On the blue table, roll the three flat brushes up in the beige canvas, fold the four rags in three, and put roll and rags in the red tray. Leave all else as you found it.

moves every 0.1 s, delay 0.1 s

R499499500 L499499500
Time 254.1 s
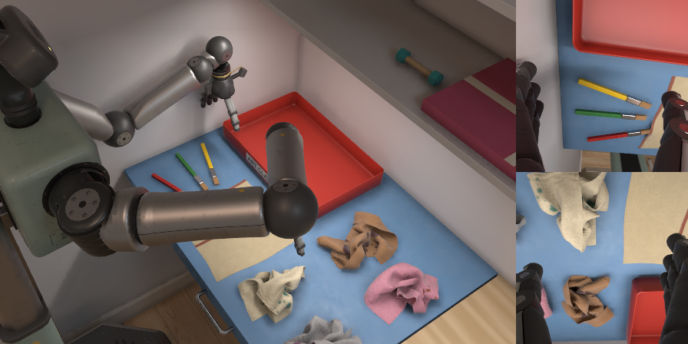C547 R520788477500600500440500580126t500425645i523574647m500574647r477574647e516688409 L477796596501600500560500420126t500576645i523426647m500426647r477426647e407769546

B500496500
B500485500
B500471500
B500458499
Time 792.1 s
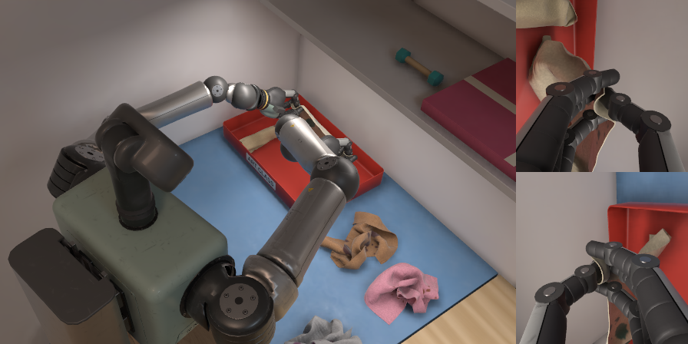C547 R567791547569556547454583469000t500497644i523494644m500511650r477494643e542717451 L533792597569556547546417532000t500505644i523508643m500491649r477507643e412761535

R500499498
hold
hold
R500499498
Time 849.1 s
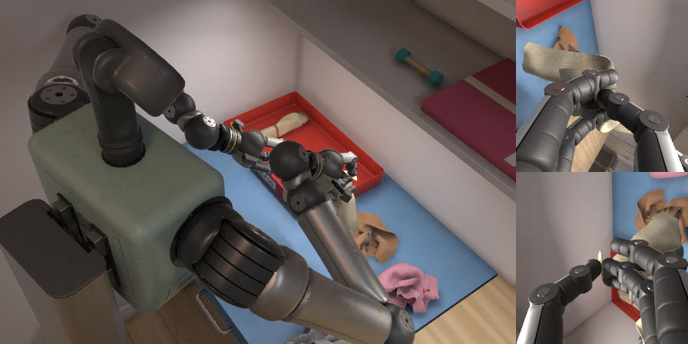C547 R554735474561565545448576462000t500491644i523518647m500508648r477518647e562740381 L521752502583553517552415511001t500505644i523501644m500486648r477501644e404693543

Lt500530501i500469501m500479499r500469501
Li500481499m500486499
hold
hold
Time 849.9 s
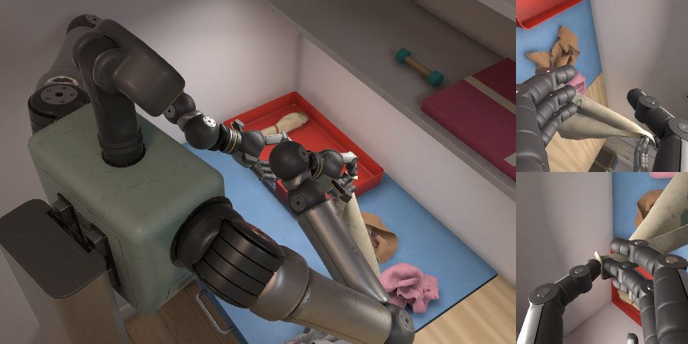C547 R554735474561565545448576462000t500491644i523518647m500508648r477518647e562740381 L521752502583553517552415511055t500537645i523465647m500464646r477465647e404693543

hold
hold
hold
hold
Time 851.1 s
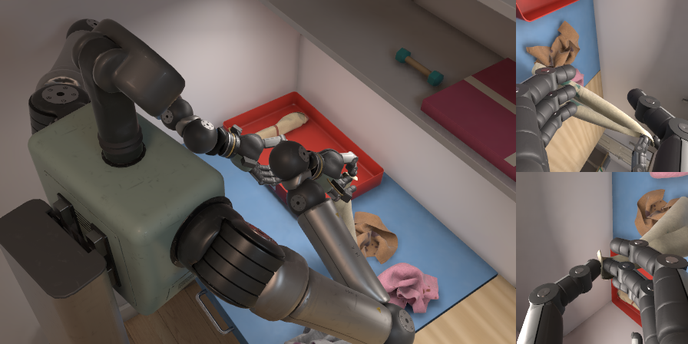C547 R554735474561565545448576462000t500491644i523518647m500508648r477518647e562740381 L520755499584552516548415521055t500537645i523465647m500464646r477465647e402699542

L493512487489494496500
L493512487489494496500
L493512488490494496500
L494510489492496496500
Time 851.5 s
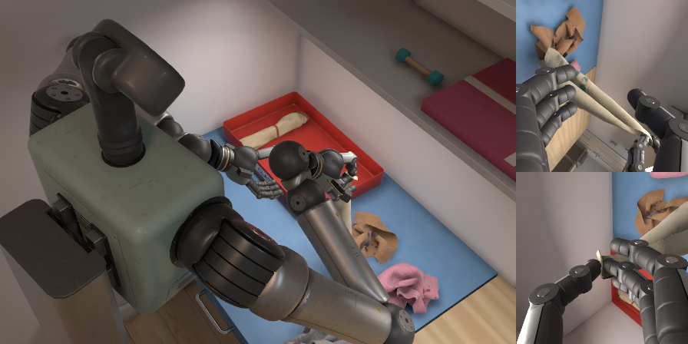C547 R554735474561565545448576462000t500491644i523518647m500508648r477518647e562740381 L517761494586549515541417539055t500537645i523465647m500464646r477465647e401709540

L496506492494497497500
L498502496
L499500498499499499500
hold
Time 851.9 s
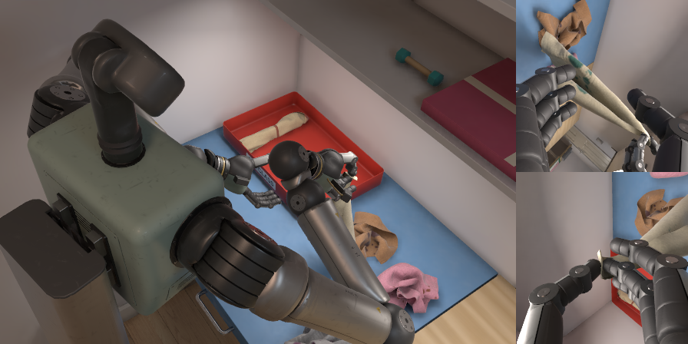C547 R554735474561565545448576462000t500491644i523518647m500508648r477518647e562740381 L516763491587547515536419547055t500537645i523465647m500464646r477465647e401713538

L499500499500500500500
hold
hold
hold
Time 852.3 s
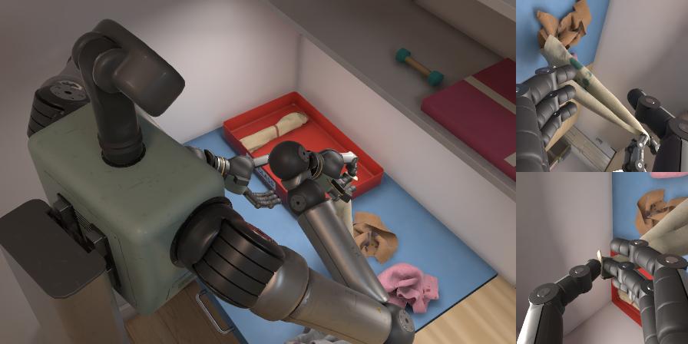C547 R554735474561565545448576462000t500491644i523518647m500508648r477518647e562740381 L516763491587547515536419547055t500537645i523465647m500464646r477465647e401713538

hold
hold
hold
hold
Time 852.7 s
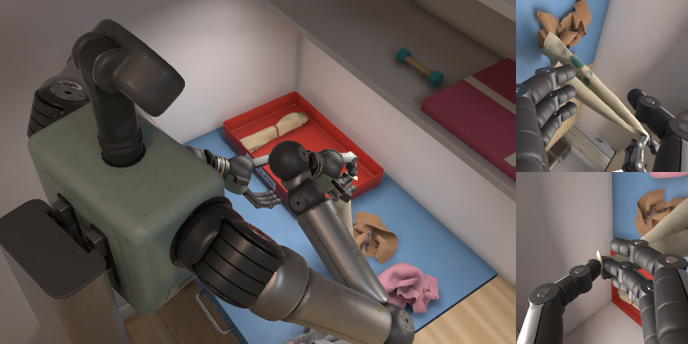C547 R554735474561565545448576462000t500491644i523518647m500508648r477518647e562740381 L516763491587547515536419547055t500537645i523465647m500464646r477465647e401713538

hold
hold
hold
L499500498
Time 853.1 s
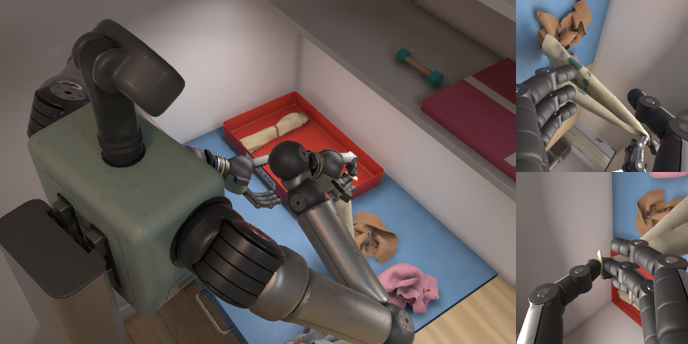C547 R554735474561565545448576462000t500491644i523518647m500508648r477518647e562740381 L516763491587547515536419547055t500537645i523465647m500464646r477465647e401713538

L498502495497499499500
L498505491494497498500
L497509487491495497500
L496512484488494495500e506522490
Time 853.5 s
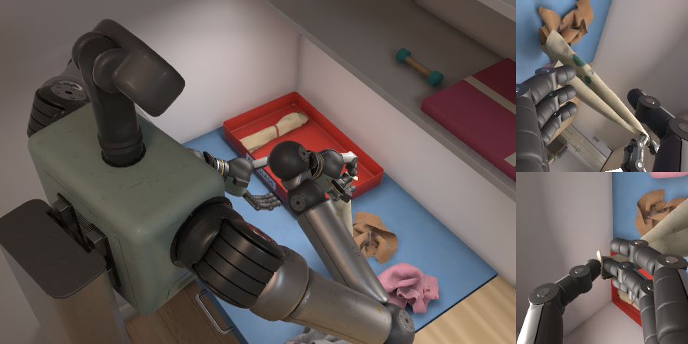C547 R554735474561565545448576462000t500491644i523518647m500508648r477518647e562740381 L516765489587547515533422553055t500537645i523465647m500464646r477465647e401718536

L496514484487493495500
L496514484487493495500
L497513484487493495500
L498512485487493495500
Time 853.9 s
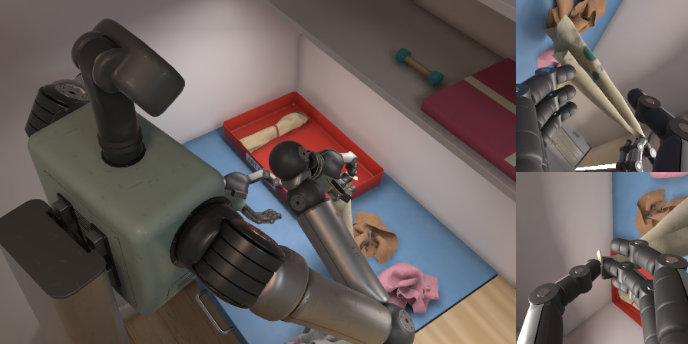C547 R554735474561565545448576462000t500491644i523518647m500508648r477518647e562740381 L514771483589543515521432570055t500537645i523465647m500464646r477465647e403729530

L498513486487493495500
L498513486487493495500
L499513486487493495500
L500513486487493495500
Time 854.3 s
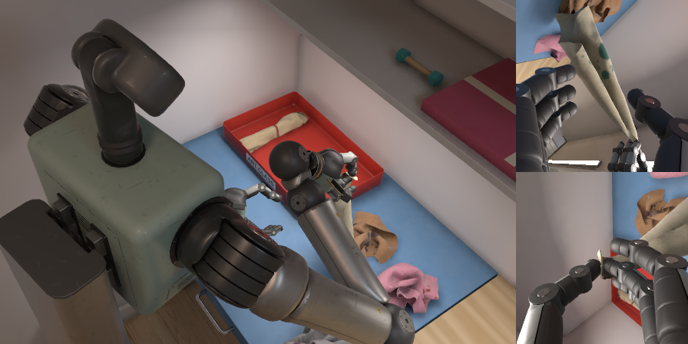C547 R554735474561565545448576462000t500491644i523518647m500508648r477518647e562740381 L514776477591539516508447584055t500537645i523465647m500464646r477465647e404738524

L501513487487493496500
L502512488487493496500e507515486
L502512489487493495500e507514486
L501513489487493495500
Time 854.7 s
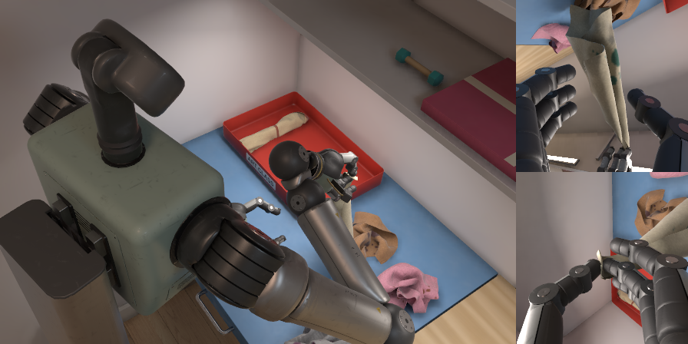C547 R554735474561565545448576462000t500491644i523518647m500508648r477518647e562740381 L515782472592536518495465593055t500537645i523465647m500464646r477465647e406745517

L502512489487493495500
L502512489487493495500
L502513489487493495500
L503512490487493495500
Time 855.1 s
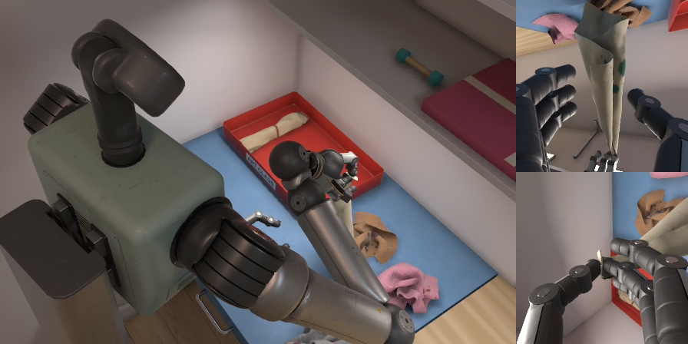C547 R554735474561565545448576462000t500491644i523518647m500508648r477518647e562740381 L517788467592533521483485597055t500537645i523465647m500464646r477465647e407752509

L503509492489494496500
L501507494493496498500
L500503496496498499500
hold
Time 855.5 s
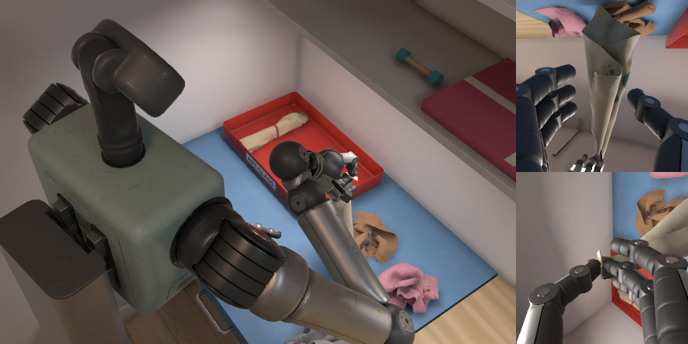C547 R554735474561565545448576462000t500491644i523518647m500508648r477518647e562740381 L518792465592531524475499597055t500537645i523465647m500464646r477465647e408755505

L499499500
hold
hold
hold
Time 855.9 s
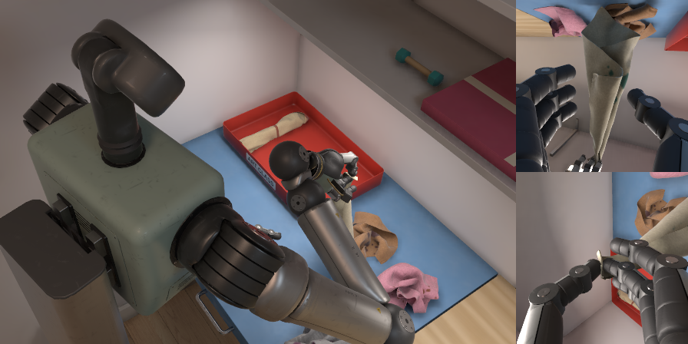C547 R554735474561565545448576462000t500491644i523518647m500508648r477518647e562740381 L518792465592531524475500597055t500537645i523465647m500464646r477465647e408755505

hold
hold
hold
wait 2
Re488513500
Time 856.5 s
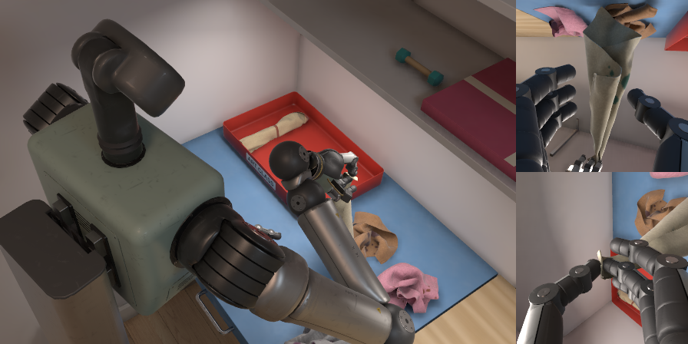C547 R554735474561565545448576462000t500491644i523518647m500508648r477518647e562740381 L518792465592531524475500597055t500537645i523465647m500464646r477465647e408755505

Re476524501
Re471527503
Re471525505
Re470524506
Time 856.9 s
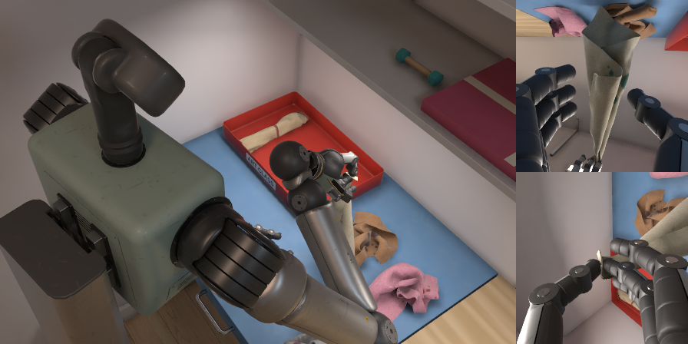C547 R554735474561565546448576461000t500491644i523518647m500508648r477518647e551750381 L518792465592531524475500597055t500537645i523465647m500464646r477465647e408755505

Re468522508
Re467520510
R500499499501501500500e470516510
R501497500504502500500e484508505
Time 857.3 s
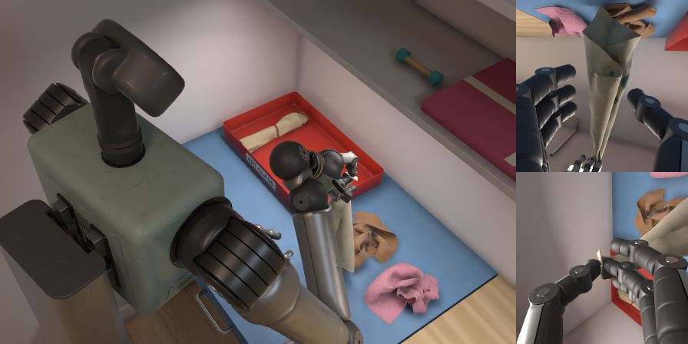C547 R554735474561565546448576462000t500491644i523518647m500508648r477518647e537759385 L518792465592531524475500597055t500537645i523465647m500464646r477465647e408755505

R503495502508504501500
R506492504512506503500
R507490506515507504500
R507490507516507505500
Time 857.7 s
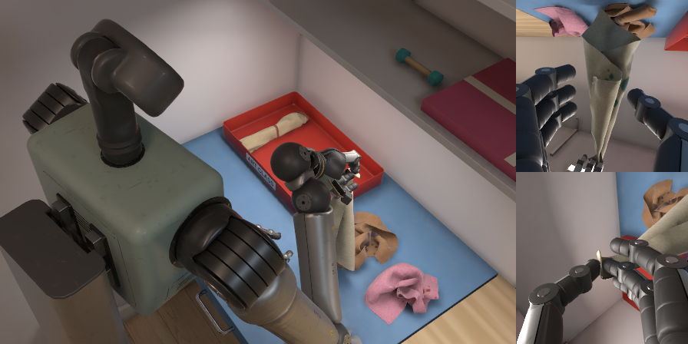C547 R556732476562561550443578476000t500491644i523518647m500508648r477518647e538758384 L518792465592531524475500597055t500537645i523465647m500464646r477465647e408755505

R507490506517507505500
R507489506517508504500
R506490506517507505500
R506491506517506507500
